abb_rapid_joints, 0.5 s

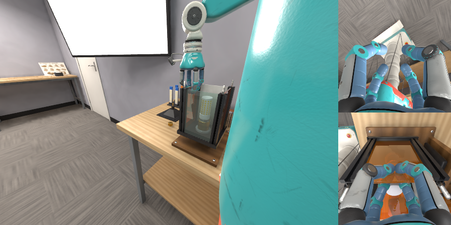R joints 21 118 -33 126 106 -69 165, 283 -479 977, -5 -3 -100, -75 -66 6, 4, tips 0 -9 122, 9 0 122, 0 8 123, -9 0 122. L joints 56 91 -22 138 -63 104 77, 269 332 1093, 0 2 -100, 98 17 0, 35, tips 0 24 123, 24 0 123, 0 -25 123, -24 0 123. Torso joints 448. Base. Head -57 24. Camera 125 -77 1075, 49 -77 -41, -84 -54 0
T_ROB_R: MoveAbsJ [20.8,117.7,-33.0,126.1,106.0,-68.6,165.2], vmax, fine, tool0;
T_ROB_R: g_MoveTo 3.8;
T_ROB_R: Set_thumb [0.0,-8.8,122.3];
T_ROB_R: Set_index [9.2,0.0,122.1];
T_ROB_R: Set_middle [0.0,8.4,122.7];
T_ROB_R: Set_ring [-8.6,0.0,122.5];
T_ROB_L: MoveAbsJ [55.6,90.8,-21.9,138.3,-62.8,104.4,77.2], vmax, fine, tool0;
T_ROB_L: g_MoveTo 35.3;
T_ROB_L: Set_thumb [0.0,23.9,123.0];
T_ROB_L: Set_index [24.4,0.0,122.7];
T_ROB_L: Set_middle [0.0,-24.8,123.1];
T_ROB_L: Set_ring [-23.6,0.0,122.8];
Set_torso [448.1];
Set_base [0.0,0.0,0.0];
Set_head [-57.2,24.2];

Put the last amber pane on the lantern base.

T_ROB_R: MoveAbsJ [20.6,117.2,-32.9,126.1,105.6,-68.7,165.5], vmax, fine, tool0;
T_ROB_R: g_MoveTo 9.8;
T_ROB_R: Set_thumb [0.0,-11.8,122.3];
T_ROB_R: Set_index [12.2,0.0,122.1];
T_ROB_R: Set_middle [0.0,11.4,122.7];
T_ROB_R: Set_ring [-11.6,0.0,122.5];
T_ROB_L: MoveAbsJ [55.6,90.7,-21.9,138.3,-62.8,104.5,77.2], vmax, fine, tool0;
T_ROB_L: g_MoveTo 35.4;
T_ROB_L: Set_thumb [0.0,23.4,122.6];
T_ROB_L: Set_index [24.5,0.0,122.7];
T_ROB_L: Set_middle [0.0,-25.5,122.7];
T_ROB_L: Set_ring [-23.5,0.0,122.5];
Set_head [-57.1,24.2];
